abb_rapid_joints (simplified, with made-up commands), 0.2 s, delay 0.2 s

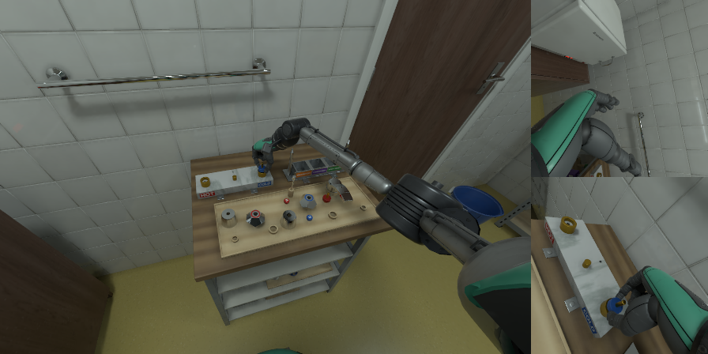R joints 60 29 -50 61 62 -55 -15, 663 -178 67, 1 0 -100, 84 55 1, 12, tips 18 28 124, 15 65 125, 7 45 70, -10 42 62, -22 41 56. L joints -15 16 95 141 97 -79 94, 246 471 441, 85 -50 17, -53 -75 41, 96, tips 15 12 123, 21 -106 124, 4 -106 125, -13 -107 122, -28 -104 102. Torso joints 271. Base. Head -16 38. Camera 125 -24 549, 69 -22 -69, -27 -96 3
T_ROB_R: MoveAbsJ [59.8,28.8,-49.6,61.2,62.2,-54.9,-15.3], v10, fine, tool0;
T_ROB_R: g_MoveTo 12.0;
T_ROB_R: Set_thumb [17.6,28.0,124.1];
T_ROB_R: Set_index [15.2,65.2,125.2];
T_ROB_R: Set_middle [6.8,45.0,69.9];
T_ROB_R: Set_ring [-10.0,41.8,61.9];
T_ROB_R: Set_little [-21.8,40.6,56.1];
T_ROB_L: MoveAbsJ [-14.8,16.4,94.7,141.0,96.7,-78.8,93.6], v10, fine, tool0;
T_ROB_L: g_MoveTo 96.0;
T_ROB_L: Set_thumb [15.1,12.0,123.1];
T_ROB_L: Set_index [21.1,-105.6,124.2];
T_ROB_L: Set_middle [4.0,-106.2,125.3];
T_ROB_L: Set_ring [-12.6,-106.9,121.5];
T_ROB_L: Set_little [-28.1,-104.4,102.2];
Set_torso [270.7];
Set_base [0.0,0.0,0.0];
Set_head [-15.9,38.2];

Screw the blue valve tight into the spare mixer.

T_ROB_R: MoveAbsJ [59.8,28.7,-49.6,61.0,62.2,-55.0,-15.3], v10, fine, tool0;
T_ROB_R: g_MoveTo 15.5;
T_ROB_R: Set_thumb [4.3,26.2,124.1];
T_ROB_R: Set_index [27.1,66.5,125.1];
T_ROB_R: Set_middle [6.8,45.0,69.2];
T_ROB_R: Set_ring [-10.0,41.8,62.0];
T_ROB_R: Set_little [-21.5,40.6,56.2];
Set_base [-0.1,0.0,0.0];
Set_head [-15.8,38.2];
